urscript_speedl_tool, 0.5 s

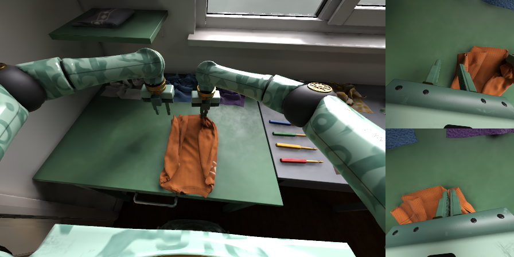R 50 475 414, 0 100 1, 100 0 2, 5. L -124 426 387, 1 100 1, 100 -1 -6, 37. Base. Head 3 55. Camera 1262, 0 82 57, 100 0 0

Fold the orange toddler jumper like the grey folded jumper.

speedl(in_tool([-0.001, 0.001, -0.003, 0.02, -0.02, 0.00]), a=5) # right
rq_move(181) # right
speedl(in_tool([0.000, 0.000, 0.000, 0.00, 0.00, 0.00]), a=5) # left
rq_move(169) # left
set_base([0.000, 0.000, 0.000])
set_head([0.00, 0.00])
